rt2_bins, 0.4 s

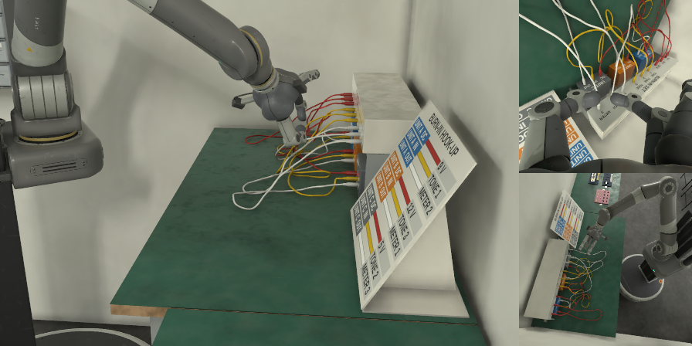R 574 -260 183, 68 29 -67, 41 62 67, 15, tips 0 -20 157, 30 125 157, 0 18 160, -30 124 157. Base. Camera -120 -1391 560, 43 83 -35, 89 -46 0

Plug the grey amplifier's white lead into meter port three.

0 137 138 167 102 165 137 230 128 128 128 128 128 128 128 128 128 128 128 128 128 128 128
